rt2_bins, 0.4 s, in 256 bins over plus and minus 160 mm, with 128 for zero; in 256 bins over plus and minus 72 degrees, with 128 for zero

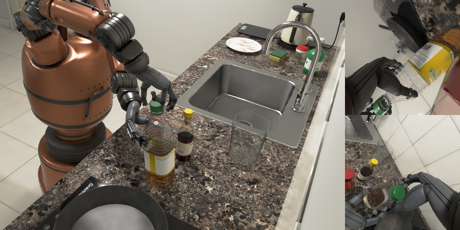R 661 -363 277, 0 -1 -100, 95 30 0, 50, tips 13 8 105, 20 70 105, 5 71 105, -8 33 55. L 652 -361 168, 98 -4 -17, 6 99 10, 66, tips 11 0 105, 17 -79 106, 3 -78 106, -11 -76 102. Camera 1020 -1023 780, -35 74 -58, 88 47 7

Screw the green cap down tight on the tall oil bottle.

0 129 127 128 128 128 128 169 128 138 128 128 118 128 128 118 128 128 128 128 128 128 128 128 128 128 95 128 128 128 128 128 128 128 128 128 128 128 128
